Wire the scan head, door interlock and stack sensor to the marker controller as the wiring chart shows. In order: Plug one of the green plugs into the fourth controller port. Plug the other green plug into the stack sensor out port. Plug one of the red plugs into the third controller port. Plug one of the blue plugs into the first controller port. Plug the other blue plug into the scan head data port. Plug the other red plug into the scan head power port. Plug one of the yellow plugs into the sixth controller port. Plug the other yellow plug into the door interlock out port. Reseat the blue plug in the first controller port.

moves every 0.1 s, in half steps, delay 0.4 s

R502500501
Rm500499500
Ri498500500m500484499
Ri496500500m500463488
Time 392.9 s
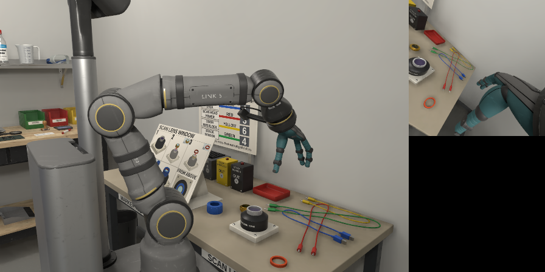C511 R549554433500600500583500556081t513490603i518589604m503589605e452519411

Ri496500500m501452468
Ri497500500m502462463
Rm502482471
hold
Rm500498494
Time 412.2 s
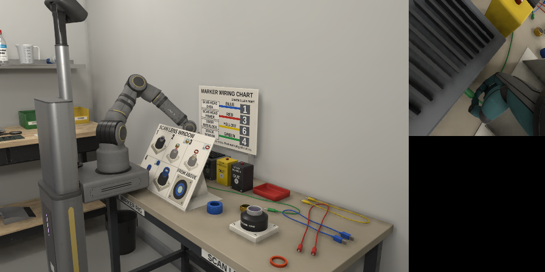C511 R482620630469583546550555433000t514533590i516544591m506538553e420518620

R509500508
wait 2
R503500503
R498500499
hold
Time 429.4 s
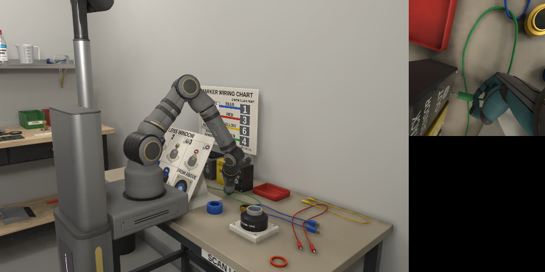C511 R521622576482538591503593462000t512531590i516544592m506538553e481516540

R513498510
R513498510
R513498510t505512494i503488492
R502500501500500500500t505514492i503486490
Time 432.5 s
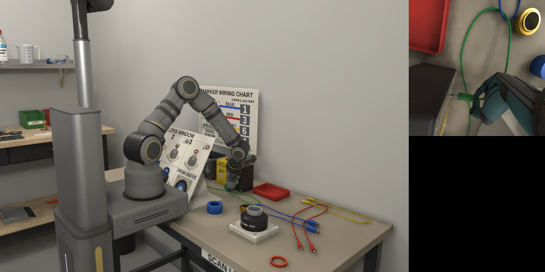C511 R523620577480547586487586450000t511531590i516544592m506538552e480517544

Rt506516492i504485489
Rt506517490i504483487
Rt507519488i505482485
Rt507519487i505481484
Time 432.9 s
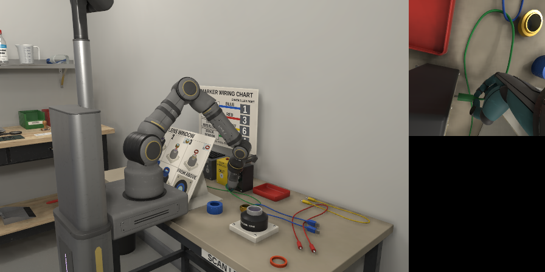C511 R524620578480547586486586450000t511532589i516544592m506538552e481518544

R505500504
R508500508t507519488
R513500510
R514500513
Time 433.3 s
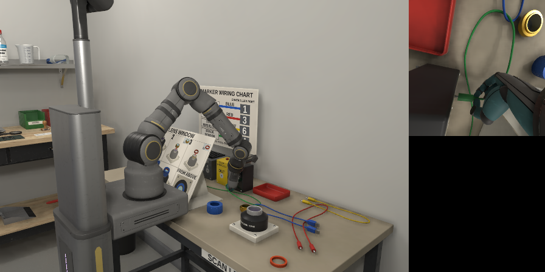C511 R524620578480547586486586450000t511532589i516544592m506538553e481518544

R518500514
R516498513
R514498513
R508498506
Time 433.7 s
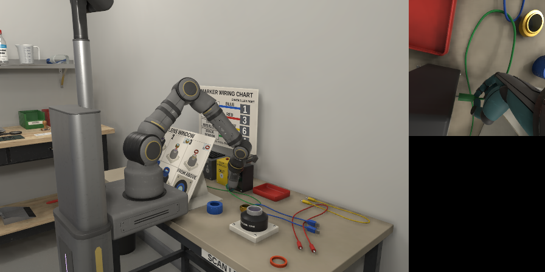C511 R524620578480547586486586450000t510533589i516544592m506538553e481519544

R506498502
R501498498
R497498497
R497498497
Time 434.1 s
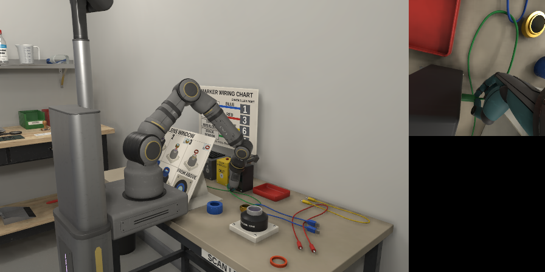C511 R526620579479547586486586450000t510533589i516544592m506538553e481519545

hold
R499498497t507518489i504482486
Rt506514492i503485489
Rt507516491i504484488
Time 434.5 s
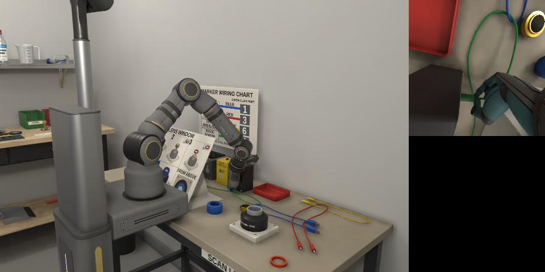C511 R525620579480547586486586450000t510533589i516544592m506538553e481519545

Rt507518489i504482485
Rt507519488i504481484
Rt506515491i503485488m500499501
Rt505505497i501497495m500499504
Rt504495501i499507500m499499508
Rt503493501i498509500
Rt504493502i498509501m499500507
Rt503494501i499506500m500500505
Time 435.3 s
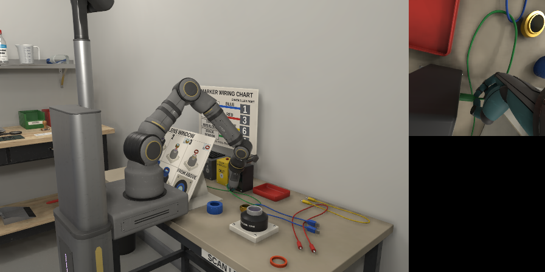C511 R525620579480547586486586450000t511533589i516544592m506538553e481519544

Ri500502500m500500504
R501498498t501499500i500499500m500500503
R504486486t499501500
R506468470t499502500
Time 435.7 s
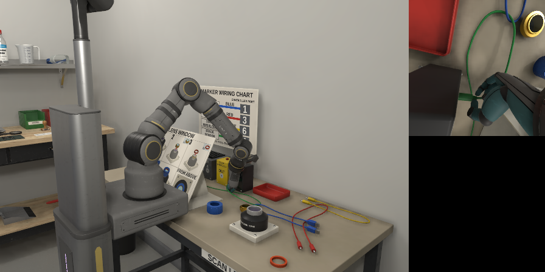C511 R525620579480547586487586450005t513527590i515552592m505537561e481519544

R515452445496508500500
R524444425486520503500
R533452403474538504500m501500500
R541466385463552506500m500500499
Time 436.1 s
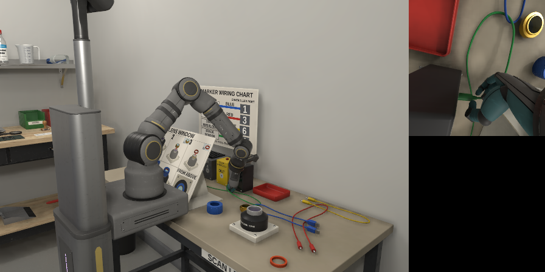C511 R525619578480547586487586450008t515525591i515553592m505536565e481518544

R545480376456562507500m500500498
R547488376450566509500
R543494386450568511500e500516526
R540498397447568512500m500500499
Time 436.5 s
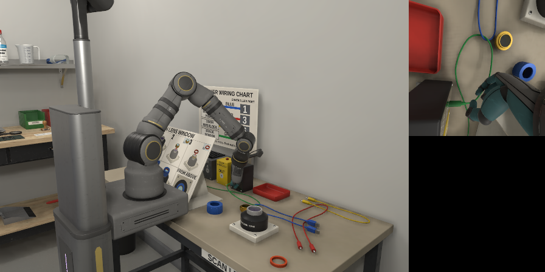C511 R529611566489553584480581446007t515526591i515553592m505536565e478514540

R534498410449564513500
R531500424451560512500
R521500446463544510500
R514500469
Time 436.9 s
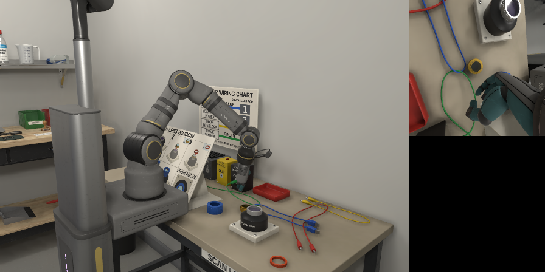C511 R537610547513573567455565439006t515526591i515553592m505536563e476513540

hold
hold
R501500498
hold
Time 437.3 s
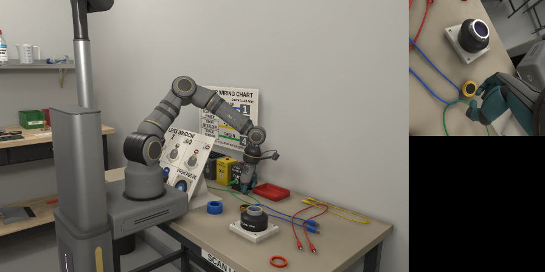C511 R542611535525587542433547442006t515526591i515553592m505537562e478518546

hold
B501493499
B504480498
B507464497
B510452496
B511446496
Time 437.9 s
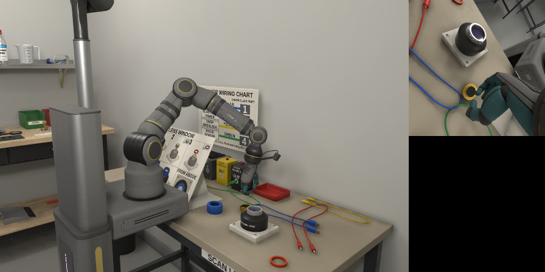C511 R542611534525589539432545442006t515526591i515553592m505537562e479519547

B511448496
B509455496
B507468497
B504484499
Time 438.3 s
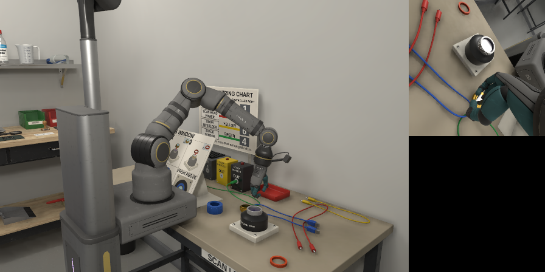C511 R552611525525589539431545443006t515526591i515553592m505537562e490519538

hold
hold
hold
hold
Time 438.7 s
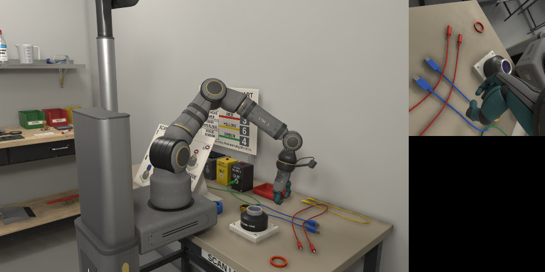C511 R568611512525589539430545444006t515526591i515553592m505537562e505519526

R508502482485514504500
R513502464471528511500
R520506439458540517500
R525510417452546521500
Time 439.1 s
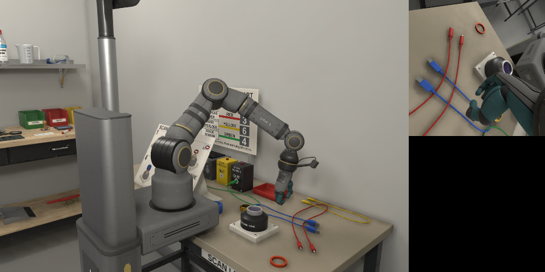C511 R568611512526589539431545444006t515526591i515553592m505537562e506519526

R528514395451546522500
R529518377452544525500
R529522373453542528500
R527524377454540530500
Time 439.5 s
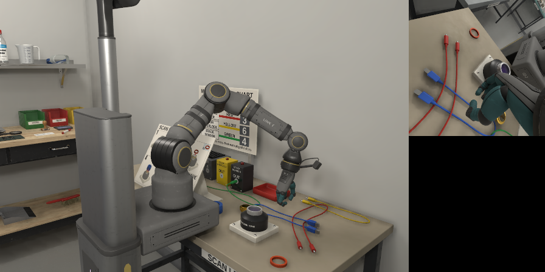C511 R570611507525593526423535447006t515526591i515553592m505537562e509524528

R523532392459536530500
R520538408466530529500
R513542434475522522500
R508542457485514515500
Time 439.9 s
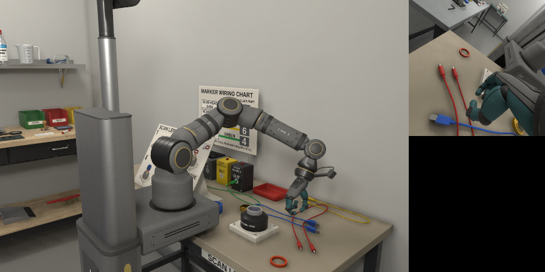C511 R574614489515599495408512462006t515526591i515553592m505537562e521537526

R503534477
R500522489496504505500
R502512496
hold
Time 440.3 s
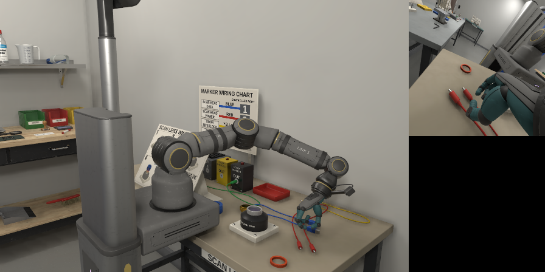C511 R577619472496597474403491478006t515526591i515553592m505537562e532554515

hold
hold
hold
R500514500
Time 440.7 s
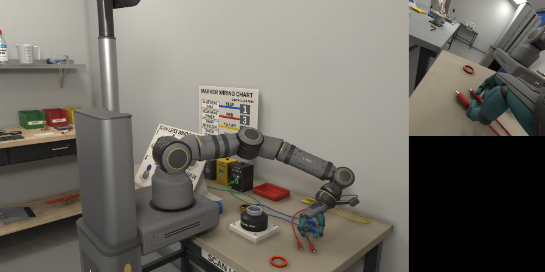C511 R577623469491595471403486482006t515526591i515553592m505537562e534559511

R502528501501498498500
R502538501
R502536501
R503524499
hold
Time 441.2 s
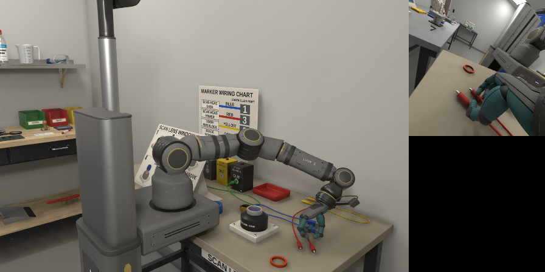C511 R577624469491595471403486482006t515526591i515553592m505537562e535560510

R500504500
hold
Rt500502500i501497500
Rt500504500i501495500
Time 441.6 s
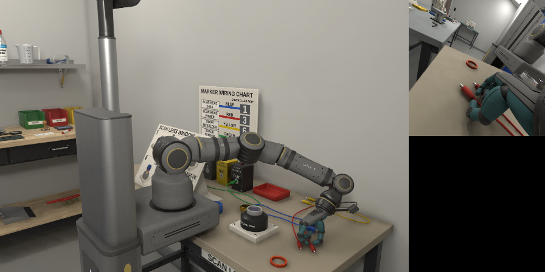C511 R578629470492595471403486482006t515526591i515553592m505537562e535563509

hold
Rt499504500i500495500
Ri500495500
Rt500501500i501495500
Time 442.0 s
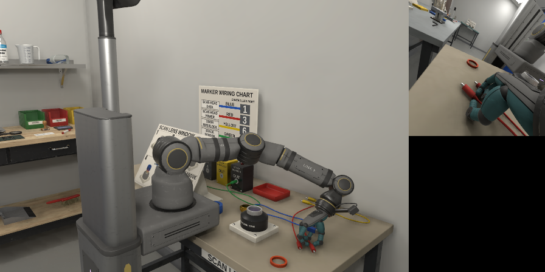C511 R578630469492595471403487482006t515526591i515552592m505536562e535563509

Rt501502498i501496497
Rt502512493i503488492m500500498
Rt503520487i504482486m500500497
Rt503521487i504482486
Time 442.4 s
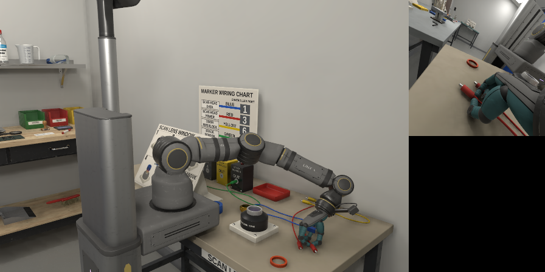C511 R578630470492595471403487482000t514530591i515547592m505536562e535563509

R500498500m500500497
R500488500m500500497
R500474500i504482486
R500450500m500500497
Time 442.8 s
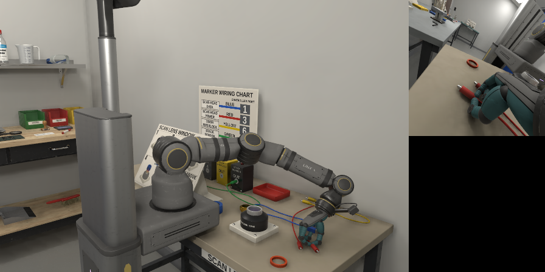C511 R578630470492595471403487482000t515531590i516544591m505536561e535563509

R500432500
R500440500
Rm500500498
hold
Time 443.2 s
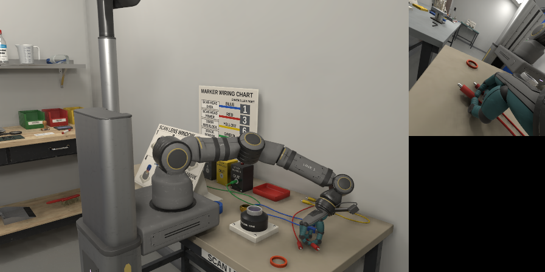C511 R578629470492595471403487482000t515532590i516544591m505537557e535562510

hold
Rm500501499
hold
R503496499498496499500
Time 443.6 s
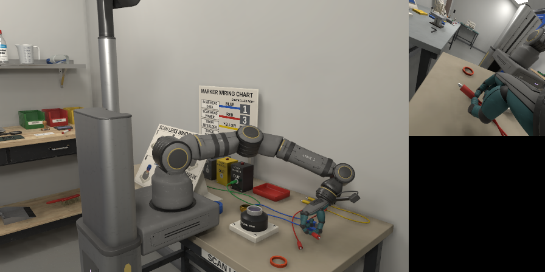C511 R578620469493595471403487481000t515532590i516544591m505537555e534557511

R516484494499480497500
R532468486500462496500
R553452477503442493500
R569440471504430491500
R584430467507424488500
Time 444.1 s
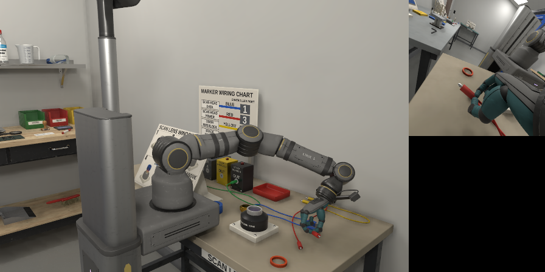C511 R578619469493595470403487481000t515532590i516544591m505537553e534557511

R597422468507422488500
R601412483508420491500
R601402504506422492500
R592392540504424495500
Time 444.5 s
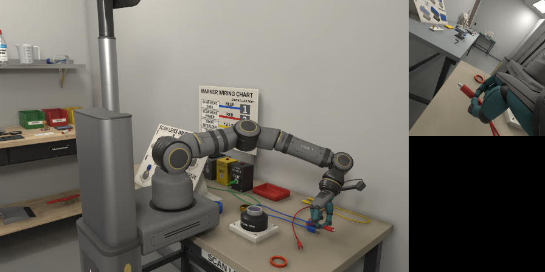C511 R585614467503596471410490458000t515532590i516544591m505537553e533553514

R578386571501430498500
R552386606498440499500
R528392627496450500500e460462546
R495400642494462499500e451460564
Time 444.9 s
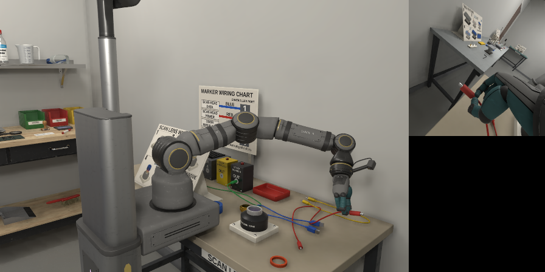C511 R602599464520596482439498421000t515532590i516544591m505537553e531546513

R472412649496472500500
R456426642496482500500
R449440628495490502500
R449454607
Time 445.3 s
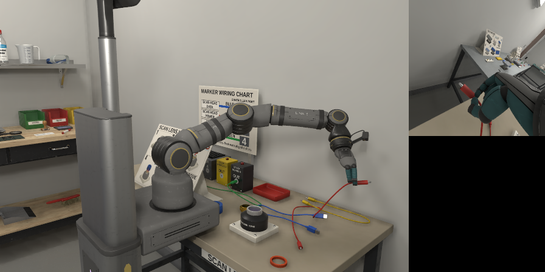C511 R610584477524596488465497406000t515532590i516544591m505537553e527539516

R456464586
R470476555
R483488530
hold
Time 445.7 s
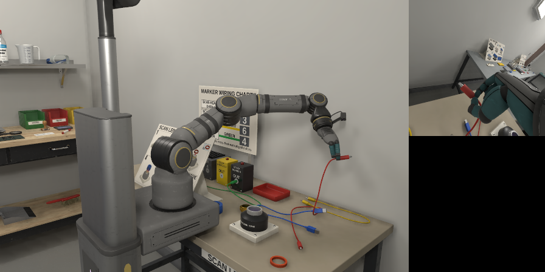C511 R605571500526596489477495403000t515532590i516544591m505537553e518533526

hold
hold
hold
hold
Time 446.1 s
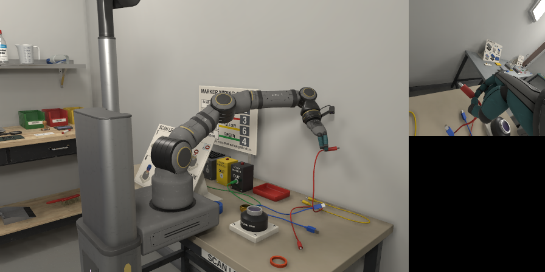C511 R599567511525596487478493403000t515532590i516544591m505537553e514532530

hold
hold
hold
R495486515500494500500
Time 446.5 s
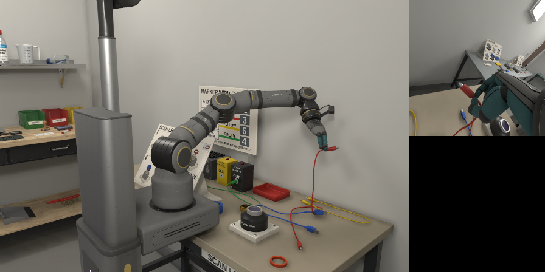C511 R599567511525596488478493403000t515532590i516544591m505537553e514532530

R489474535500486500500
R478456560500478500500
R466446579500472500500
R452440597500466500500
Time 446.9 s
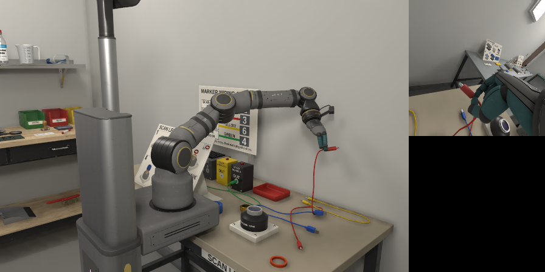C511 R599567511525596488478493403000t515532590i516544591m505537553e514532530

R437438610500464500500
R423446617500462500500
R410456618500464500500
R403472613500466500500
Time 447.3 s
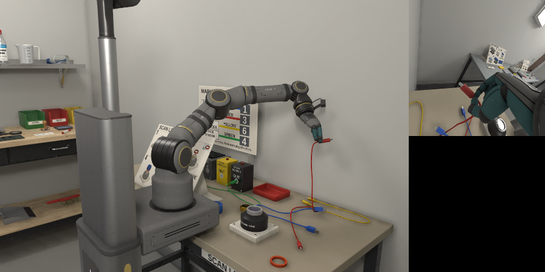C511 R596560521527596490489493401000t515532590i516544591m505537553e509529532

R401482608499468502500e407476514
R407492599499472502500
R414496587499476502500
R428500571500480500500
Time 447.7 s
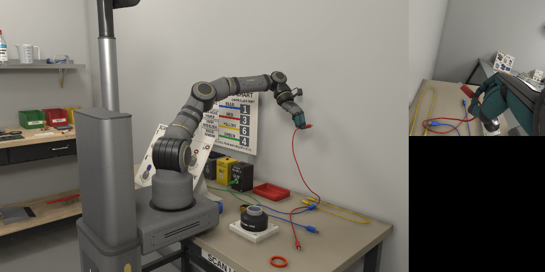C511 R584552539528596496509493401000t515532590i516544591m505537553e496522536

R440500557502484501500
R463500536
R480500520
hold
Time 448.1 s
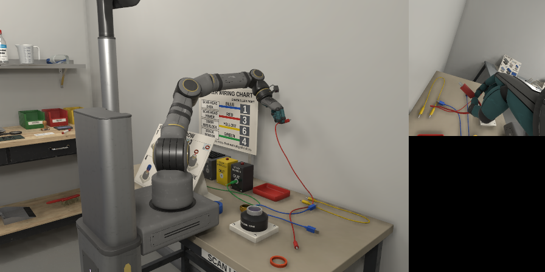C511 R571551553529596499523493403000t515532590i516544591m505537553e482519538

hold
R501500498
hold
hold
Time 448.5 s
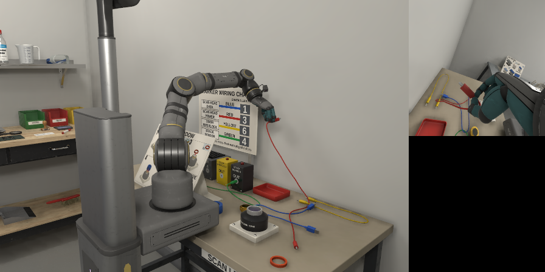C511 R563551561528596502530493405000t515532590i516544591m505537553e477518538

R501502498
R489518500498500499500
R475538502498498499500
R454566506496498498500
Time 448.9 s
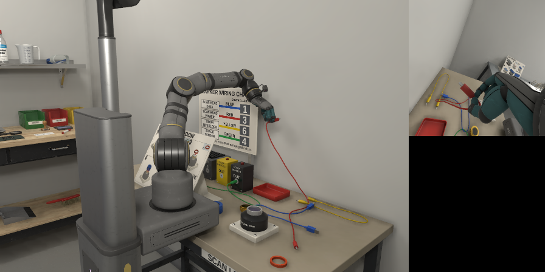C511 R563551561528596502530493405000t515532590i516544591m505537553e477518538

R436586507496496500500
R418604508494496499500
R408612506494494499500
R407608503492494499500
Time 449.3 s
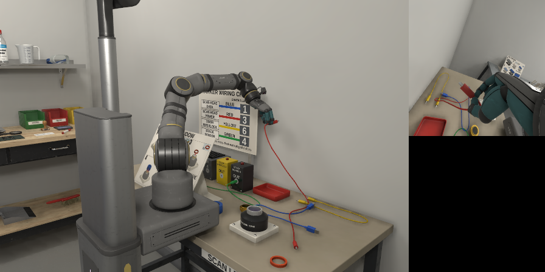C511 R561553561529596502530493405000t515532590i516544591m505537553e475518538

R412598501494494498500
R425582502494494498500
R438568502
R461544500
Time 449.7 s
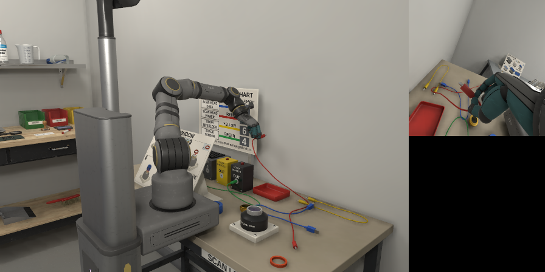C511 R548570563529596499532489406000t515532590i516544591m505537553e465518538

hold
R494508499499500502500
hold
hold
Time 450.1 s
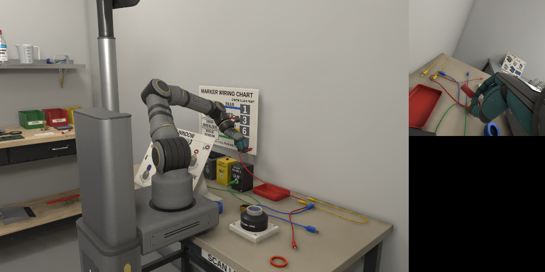C511 R536583563531595498535486407000t515532590i516544591m505537553e455520537

hold
hold
hold
R503498497
hold
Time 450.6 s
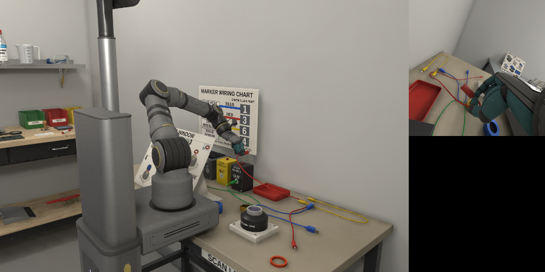C511 R534585563531595497535486407000t515532590i516544591m505537553e454521537

hold
B500502500
R503500499 B500510500
B499522500
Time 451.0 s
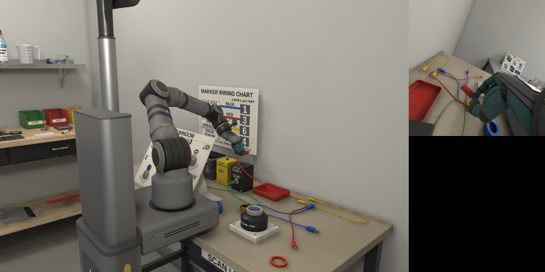C511 R534585563530595497535486407000t515532590i516544591m505537553e454521537

B498534500
B498544500
B498553500
B498560500
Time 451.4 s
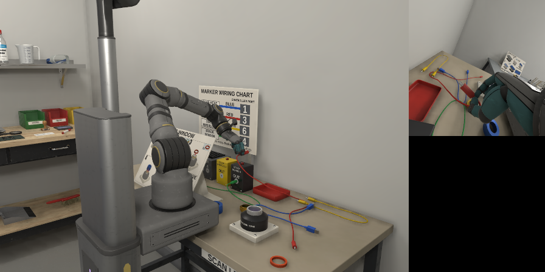C511 R534585563530595497535486407000t515532590i516544591m505537553e453521538

B497565500
B497569500
B497571500
B497570500
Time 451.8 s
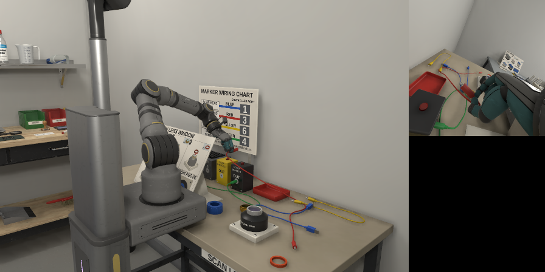C511 R523585576530595497535486407000t515532590i516544591m505537553e442521551

B497566500
B497561500
B497554500
B498546500
